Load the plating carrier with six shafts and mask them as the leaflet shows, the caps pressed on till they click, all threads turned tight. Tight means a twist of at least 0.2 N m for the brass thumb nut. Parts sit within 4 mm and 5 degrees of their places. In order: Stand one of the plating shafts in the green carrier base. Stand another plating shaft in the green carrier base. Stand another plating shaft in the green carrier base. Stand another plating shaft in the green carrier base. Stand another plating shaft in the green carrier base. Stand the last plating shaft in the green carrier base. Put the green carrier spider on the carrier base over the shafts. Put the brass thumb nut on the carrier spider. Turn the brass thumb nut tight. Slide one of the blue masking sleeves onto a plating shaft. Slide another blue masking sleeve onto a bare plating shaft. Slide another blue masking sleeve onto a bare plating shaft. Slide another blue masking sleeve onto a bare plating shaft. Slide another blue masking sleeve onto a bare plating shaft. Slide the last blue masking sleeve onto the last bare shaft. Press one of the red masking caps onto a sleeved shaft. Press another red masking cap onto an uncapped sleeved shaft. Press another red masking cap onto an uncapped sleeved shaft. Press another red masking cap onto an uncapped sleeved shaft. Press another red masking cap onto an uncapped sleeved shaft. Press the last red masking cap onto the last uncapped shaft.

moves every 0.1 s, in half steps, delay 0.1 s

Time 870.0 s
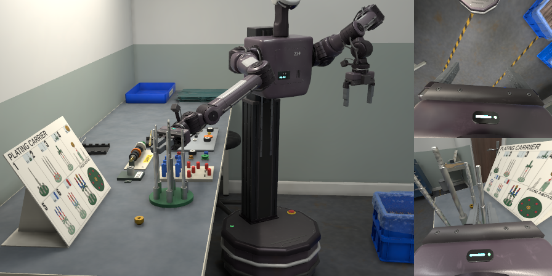C516 R458622637450521416414500552018e554575732 L651609738500600500590500543110e678527808

R507474547494510490500
R491474561490516484500
R471476573488520480500e507454504
R451484583485524477500e491456500
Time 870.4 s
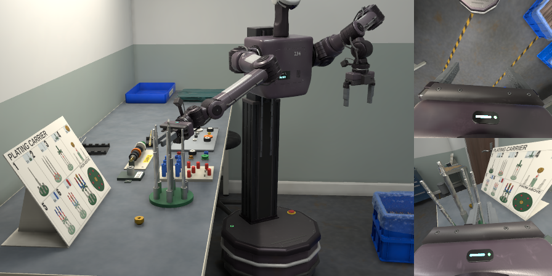C516 R457618648444521420420511559018e559566733 L651609738500600500590500543110e678527808

R437494591483526471500e479456498
R431498595483528471500
R433498596483528471500
R434500598483528471500
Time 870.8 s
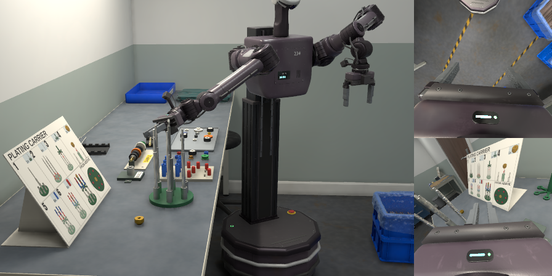C516 R443617668434525429438534570018e553557733 L650609738500600500590500543110e678527808

R434500598482528473500
R434500597482528473500
R433500596483528471500
R434500597483528471500
